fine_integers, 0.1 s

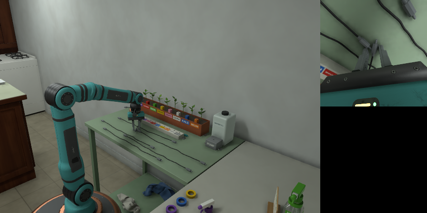R 541 109 17, -3 -5 -100, -91 42 0, 27. Base. Camera -296 -1232 816, 57 73 -37, 79 -61 1
54134,10875,1695,16606,-26072,426,2737,0,0,0

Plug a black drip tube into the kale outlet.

54248,10974,2986,16237,-25494,1051,2737,-3,3,1
